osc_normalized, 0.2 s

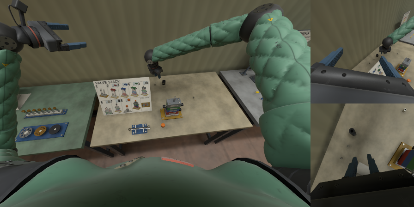R 806 -6 232, 23 -23 -95, -67 -74 1, 30. L 636 372 599, 80 -52 -30, -60 -72 -34, 110. Base. Head 1 55. Camera 135 5 808, 56 1 -83, 2 -100 0

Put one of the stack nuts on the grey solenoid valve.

[0.259, 0.057, -0.204, 0.108, 0.151, 0.195, 0.46, 0.000, 0.007, -0.001, 0.000, 0.000, 0.000, -1.00, 0.000, 0.000, 0.000, 0.000, 0.000]
